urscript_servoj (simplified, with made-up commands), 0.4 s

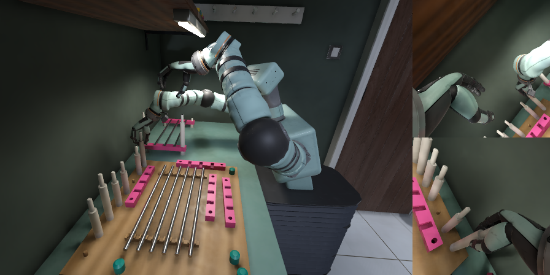R joints 124 32 -76 64 100 -81 66, 701 52 129, 0 0 -100, 94 35 0, 20, tips 14 26 105, 19 58 107, 3 59 107. L joints 143 83 -63 111 115 -101 86, 537 172 385, 41 -8 -91, -89 16 -42, 43, tips 9 -11 104, 18 -67 106, 4 -67 105. Torso joints 73. Base. Camera 394 778 512, 4 -90 -42, -100 -6 4
right: servoj([2.1617, 0.5499, -1.3256, 1.1130, 1.7510, -1.4120, 1.1557])
right: rq_move(192)
right: set_thumb([0.014, 0.026, 0.105])
right: set_index([0.019, 0.058, 0.107])
right: set_middle([0.003, 0.059, 0.107])
left: servoj([2.4910, 1.4433, -1.0932, 1.9395, 2.0001, -1.7574, 1.4946])
left: rq_move(118)
left: set_thumb([0.009, -0.011, 0.104])
left: set_index([0.018, -0.067, 0.106])
left: set_middle([0.004, -0.067, 0.105])
set_torso([0.073])
set_base([0.000, 0.000, 0.0000])

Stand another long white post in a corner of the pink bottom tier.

right: servoj([2.1626, 0.5507, -1.3252, 1.1138, 1.7520, -1.4133, 1.1563])
right: rq_move(209)
right: set_thumb([0.013, 0.024, 0.105])
right: set_index([0.019, 0.054, 0.106])
right: set_middle([0.004, 0.051, 0.106])
left: set_index([0.018, -0.066, 0.106])
left: set_middle([0.003, -0.066, 0.106])
set_base([0.000, 0.000, 0.0004])
